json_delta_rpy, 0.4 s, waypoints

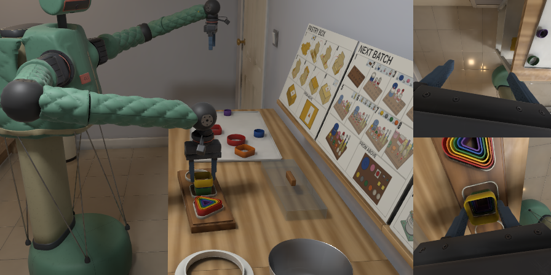R 751 -536 86, 0 0 -100, -95 -32 0, 58. L 630 608 315, 0 0 -100, 0 -100 0, 110. Base. Camera 930 -1704 704, -13 92 -38, 99 14 0

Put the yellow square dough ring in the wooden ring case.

{"right": {"position": {"x": 0.5, "y": -1.4, "z": -16.6}, "rotation": {"roll": 0.0, "pitch": 0.1, "yaw": -0.5}, "grip": 0.44}, "left": {"position": {"x": 0.2, "y": 0.1, "z": -0.2}}}
